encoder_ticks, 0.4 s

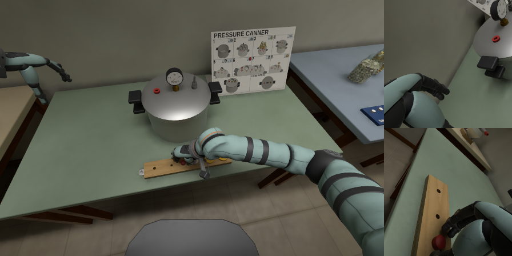R joints 54 33 -65 112 64 -69 32, 388 35 34, 0 0 -100, 34 94 0, 32, tips 12 17 105, 18 62 105, 3 62 105. L joints 93 108 -75 119 109 -65 46, 476 360 312, 0 0 -100, -98 17 0, 76, tips 13 5 105, 18 -84 105, 3 -84 105. Torso joints 207. Base. Head 0 45. Camera 160 1 578, 58 0 -82, 0 -100 0
2661,2425,1314,3319,2777,1268,2411,32,12,17,105,18,62,105,3,62,105,3105,3274,1199,3407,3292,1314,2571,76,13,5,105,18,-84,105,3,-84,105,207,0,0,2048,2047,2560

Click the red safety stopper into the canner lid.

2657,2424,1313,3316,2772,1273,2407,16,12,28,105,18,54,105,3,54,105,3105,3273,1199,3407,3292,1314,2571,77,13,5,105,18,-84,105,3,-84,105,207,0,0,2048,2046,2560
